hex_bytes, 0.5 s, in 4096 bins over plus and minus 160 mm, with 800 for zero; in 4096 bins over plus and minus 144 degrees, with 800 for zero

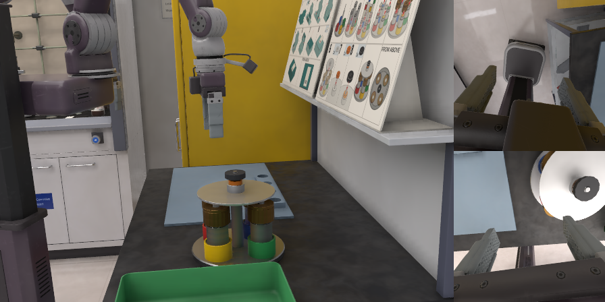R -39 192 1037, 0 100 0, 16 0 -99, 94. L -429 211 1628, 0 100 0, 96 0 -29, 94. Base. Camera 442, -1 23 97, 100 4 0

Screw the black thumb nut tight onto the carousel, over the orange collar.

71645A76A7FE8027A70008047FC802800800800000800800800
